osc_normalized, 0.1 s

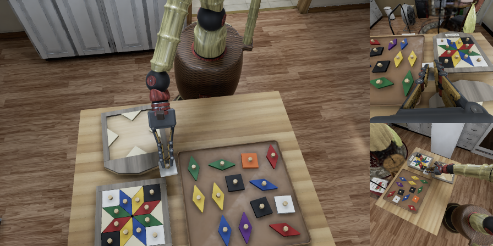R 737 -105 106, 77 19 -61, 24 -97 1, 13. Base. Camera 1160 16 1025, -54 -7 -84, -11 99 -1

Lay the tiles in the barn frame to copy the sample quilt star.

[-0.143, -0.096, -0.028, -0.009, 0.033, -0.001, 1.00, 0.000, 0.000, 0.000]
